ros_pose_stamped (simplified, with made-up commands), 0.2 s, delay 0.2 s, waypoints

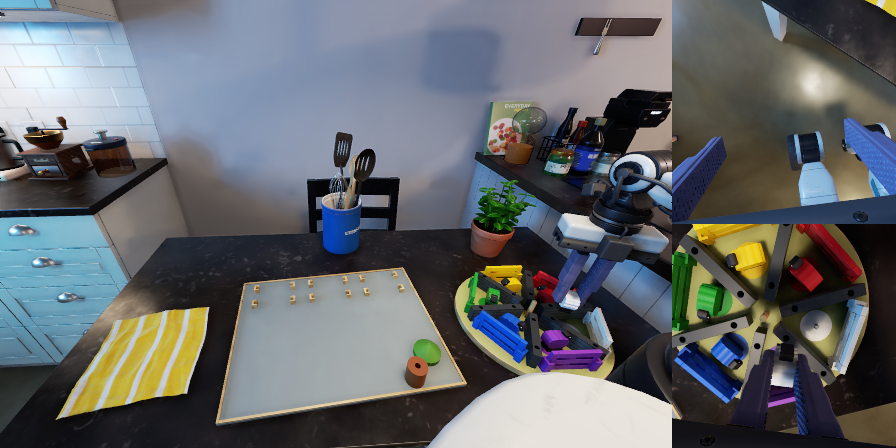R 117 -662 126, 0 1 -100, -90 -44 -1, 21. L 396 194 201, 0 0 -100, 0 -100 0, 128. Base. Head -42 31. Camera 137 -60 526, 64 -57 -51, -67 -74 0
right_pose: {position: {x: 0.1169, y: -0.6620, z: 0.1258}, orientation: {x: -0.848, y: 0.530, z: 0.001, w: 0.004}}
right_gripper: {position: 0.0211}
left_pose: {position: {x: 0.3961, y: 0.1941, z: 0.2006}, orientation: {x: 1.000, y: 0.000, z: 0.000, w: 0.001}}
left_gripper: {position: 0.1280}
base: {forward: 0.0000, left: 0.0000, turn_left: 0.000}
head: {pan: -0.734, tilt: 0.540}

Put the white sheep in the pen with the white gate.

right_pose: {position: {x: 0.0903, y: -0.6967, z: 0.1125}, orientation: {x: -0.824, y: 0.566, z: 0.002, w: 0.000}}
right_gripper: {position: 0.0001}
left_pose: {position: {x: 0.3949, y: 0.1941, z: 0.2002}, orientation: {x: 1.000, y: 0.000, z: 0.000, w: 0.000}}
